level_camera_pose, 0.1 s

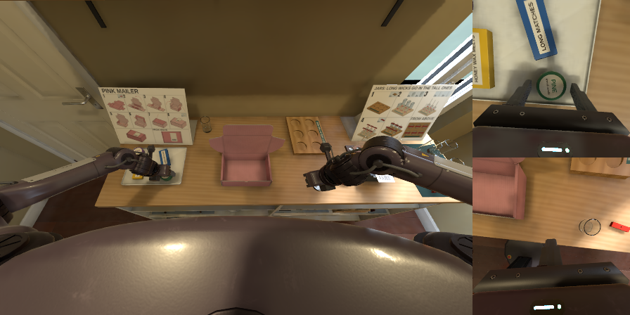R 284 575 223, -5 97 24, 98 0 20, 0. L -356 727 315, 0 97 24, 100 0 1, 75. Base. Head 0 60. Camera 761, 0 87 49, 100 0 0
R571644306495597524598500520000 L411682329500597524600500501075 B500500500 E500500

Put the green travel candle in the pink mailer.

L411685329500597523600500501035 E501500
